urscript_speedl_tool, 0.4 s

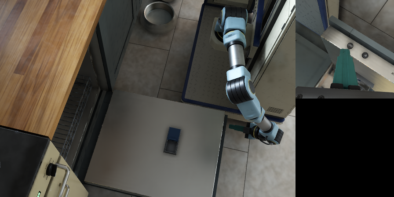R 440 1675 696, -65 62 44, -14 48 -87, 0. Camera 1934, 0 89 46, 100 0 0

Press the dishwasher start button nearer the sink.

speedl(in_tool([0.027, 0.034, 0.055, 0.00, 0.00, 0.00]), a=5)
rq_move(255)
